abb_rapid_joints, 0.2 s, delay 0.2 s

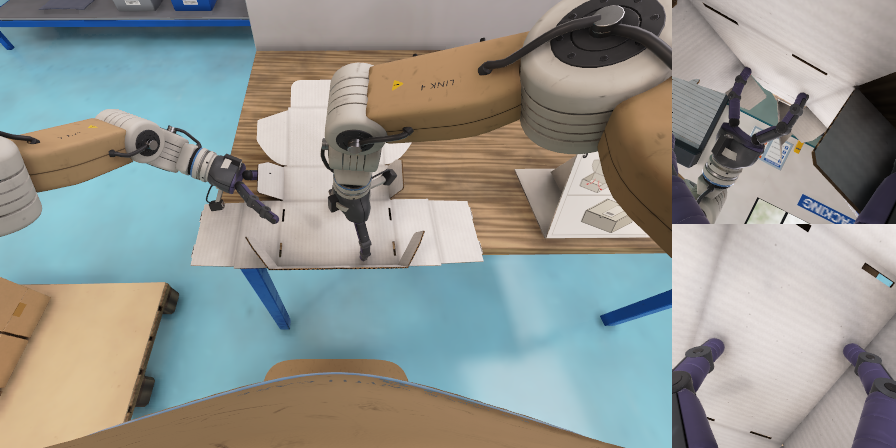R joints 97 -13 -120 70 -62 12 -32, 408 -23 19, 5 0 -100, -89 -45 -5, 111, tips 0 -64 146, 0 64 147. L joints 73 25 -102 48 -33 64 -25, 455 99 64, -17 -91 -37, 88 3 -48, 126, tips 0 103 126, 0 -101 130. Torso joints 481. Base. Head 0 57. Camera 92 2 536, 54 0 -84, 0 -100 0
T_ROB_R: MoveAbsJ [96.9,-12.6,-120.2,69.6,-61.6,12.3,-32.0], vmax, fine, tool0;
T_ROB_R: g_MoveTo 110.8;
T_ROB_R: Set_thumb [0.0,-63.5,145.7];
T_ROB_R: Set_index [0.0,63.9,146.9];
T_ROB_L: MoveAbsJ [72.7,24.7,-101.6,47.7,-33.0,64.1,-25.1], vmax, fine, tool0;
T_ROB_L: g_MoveTo 126.1;
T_ROB_L: Set_thumb [0.0,102.7,125.8];
T_ROB_L: Set_index [0.0,-100.9,129.8];
Set_torso [480.7];
Set_base [0.0,0.0,0.0];
Set_head [0.1,57.4];

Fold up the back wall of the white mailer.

T_ROB_R: MoveAbsJ [95.3,-13.8,-121.6,64.1,-61.2,17.0,-35.5], vmax, fine, tool0;
T_ROB_R: g_MoveTo 95.9;
T_ROB_R: Set_thumb [0.0,-57.3,147.4];
T_ROB_R: Set_index [0.0,55.1,148.5];
T_ROB_L: MoveAbsJ [74.0,30.7,-99.0,59.9,-34.1,58.1,-28.2], vmax, fine, tool0;
T_ROB_L: Set_thumb [0.0,98.7,129.0];
T_ROB_L: Set_index [0.0,-100.7,129.0];
Set_base [-0.1,0.0,0.0];
